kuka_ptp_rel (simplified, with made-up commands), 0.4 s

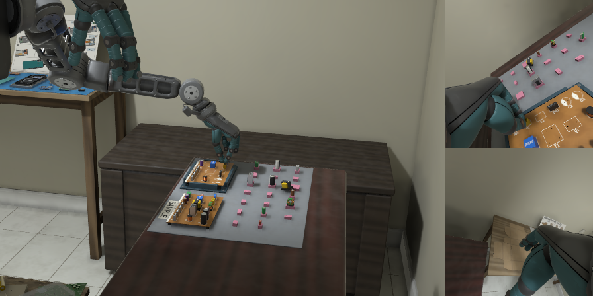R joints 98 24 -70 82 -117 93 -127, 632 -71 506, 0 0 -100, 100 0 0, 96, tips 15 -12 123, 21 106 124, 4 106 125, -13 107 122. L joints -42 34 48 91 58 -46 -11, 238 720 43, 0 -1 -100, -86 -51 1, 0, tips 15 -40 124, 17 -51 125, 6 -44 71, -10 -40 63. Torso joints 443. Base. Camera 1262 -611 682, -58 74 -34, 78 62 2

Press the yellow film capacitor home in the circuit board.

R: PTP_REL {A1 -0.04, A2 0.32, A3 0.01, A4 0.36, A5 0.07, A6 0.15, A7 -0.03}
L: PTP_REL {A1 0.33, A2 -2.32, A3 -1.78, A4 -1.20, A5 0.08, A6 3.05, A7 -2.15}
L: SET_thumb({thumb_x 0.1, thumb_y -2.8, thumb_z -1.5})
L: SET_index({index_x 0.3, index_y 3.5, index_z -1.4})
L: SET_middle({middle_x 0.5, middle_y 0.0, middle_z -1.3})
L: SET_ring({ring_x 0.0, ring_y -1.0, ring_z -0.9})
